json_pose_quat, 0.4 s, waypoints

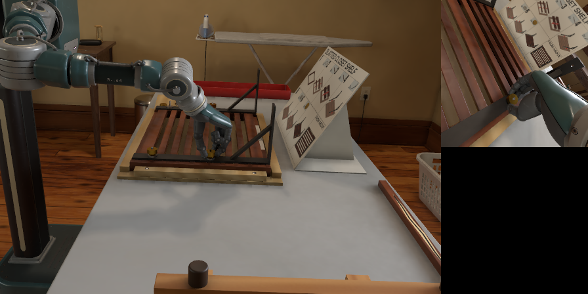R 574 -405 60, 0 -1 -100, 82 57 -1, 17, tips 13 31 124, 24 63 125, 6 63 125, -10 40 63, -21 40 57. Base. Camera 581 -1366 464, 2 93 -38, 100 0 5
{"arm": {"position": [0.574, -0.405, 0.060], "rotation": [0.001, -0.463, -0.886, 0.003], "gripper": 0.017, "thumb": [0.013, 0.031, 0.124], "index": [0.024, 0.063, 0.125], "middle": [0.006, 0.063, 0.125], "ring": [-0.010, 0.040, 0.063], "little": [-0.021, 0.040, 0.057]}, "base": [0.000, 0.000, 0.000]}

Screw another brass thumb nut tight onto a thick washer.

{"arm": {"position": [0.574, -0.404, 0.060], "rotation": [0.001, -0.720, -0.694, 0.003], "gripper": 0.002, "thumb": [0.017, 0.048, 0.119], "index": [0.022, 0.054, 0.122], "middle": [0.006, 0.053, 0.121], "ring": [-0.010, 0.040, 0.059], "little": [-0.020, 0.041, 0.055]}}
